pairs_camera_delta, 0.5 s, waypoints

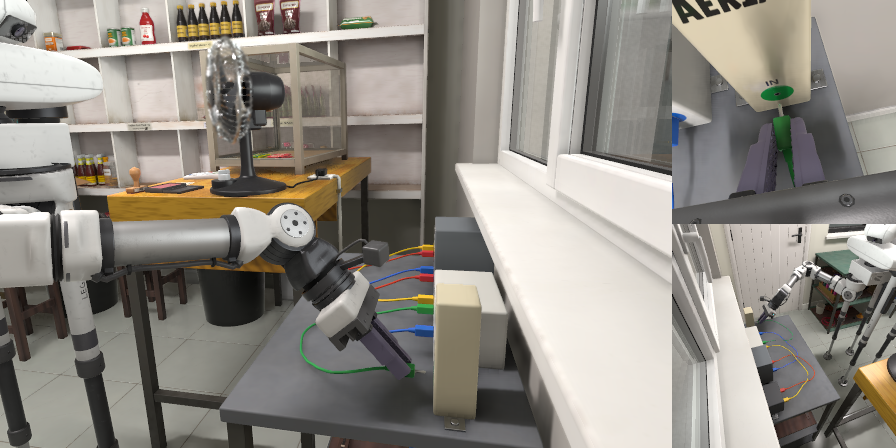R 82 179 555, 67 75 2, -22 22 -95, 14. Base. Camera 1095, -3 -97 -23

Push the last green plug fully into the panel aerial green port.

position x=+22 y=+1 z=-5 rotation rx=+0.1 ry=+0.2 rz=-0.1 grip=-14 | base forward=+0 left=+1 turn_left=+0.0
